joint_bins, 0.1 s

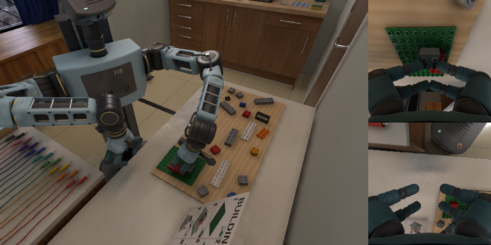R joints 122 30 -111 111 -66 77 133, 404 -74 875, 0 0 -100, -50 87 0, 32, tips 19 -24 109, 19 24 109, -19 24 109, -19 -24 109. L joints 101 26 -106 75 -60 88 -20, 490 104 820, -29 -13 -95, 42 -91 -1, 20, tips 19 18 109, 19 -18 110, -19 -7 105, -19 6 105. Torso joints 541. Base. Camera 870 -124 1451, -61 38 -69, 54 84 -2

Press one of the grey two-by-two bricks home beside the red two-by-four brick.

128 128 128 128 128 128 128 74 128 128 128 128 128 128 128 128 128 128 128 128 128 127 128 127 128 128 129 12 128 128 128 128 128 128 128 128 128 128 128 128 128 128 128 128
